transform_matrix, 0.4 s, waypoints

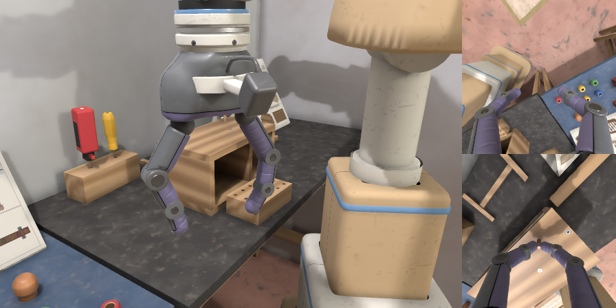R 341 -340 178, 0 0 -100, -98 -21 0, 3, tips 0 -10 146, 0 9 146. L 282 352 259, -1 1 -100, 85 52 -1, 62, tips 0 39 146, 0 -39 146. Base. Camera 246 652 430, 7 -93 -36, -100 -8 0
right matrix: 0.211 -0.977 0.004 0.341 -0.977 -0.211 0.000 -0.340 0.001 -0.003 -1.000 0.178; gripper: 0.003; thumb: 0.000 -0.010 0.146; index: 0.000 0.009 0.146
left matrix: -0.525 0.851 -0.012 0.282 0.851 0.525 0.006 0.352 0.011 -0.007 -1.000 0.259; gripper: 0.062; thumb: 0.000 0.039 0.146; index: 0.000 -0.039 0.146
base: 0.000 0.000 0.000

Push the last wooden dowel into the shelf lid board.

right matrix: 0.211 -0.977 0.003 0.341 -0.977 -0.211 -0.001 -0.340 0.002 -0.003 -1.000 0.178; gripper: 0.009; thumb: 0.000 -0.014 0.146; index: 0.000 0.014 0.146
left matrix: -0.524 0.851 -0.012 0.282 0.851 0.525 0.005 0.352 0.011 -0.007 -1.000 0.259; thumb: 0.000 0.040 0.146; index: 0.000 -0.039 0.147
